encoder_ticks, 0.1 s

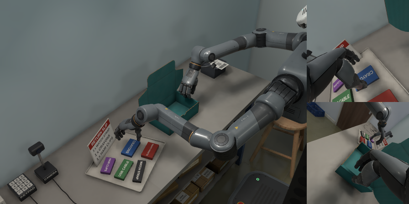R joints 69 31 -67 90 90 -56 -26, 546 108 103, 1 0 -100, -2 100 0, 25, tips 17 26 124, 25 67 125, 6 67 125, -14 67 121. L joints 17 69 -20 88 52 -54 32, 615 517 79, 0 0 -100, -97 -26 0, 68, tips 17 -4 123, 27 -89 125, 6 -89 125, -16 -90 121. Torso joints 657. Camera -162 1241 1165, 50 -58 -64, -78 -62 -4
2835,2399,1285,3068,3070,1410,1754,25,17,26,124,25,67,125,6,67,125,-14,67,121,2242,2831,1817,3053,2637,1435,2417,68,17,-4,123,27,-89,125,6,-89,125,-16,-90,121,657

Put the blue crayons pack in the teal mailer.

2838,2399,1287,3067,3075,1405,1755,25,17,26,124,26,68,125,6,67,125,-15,66,121,2244,2830,1817,3052,2637,1435,2416,68,17,-4,123,28,-89,125,6,-90,125,-17,-89,121,657
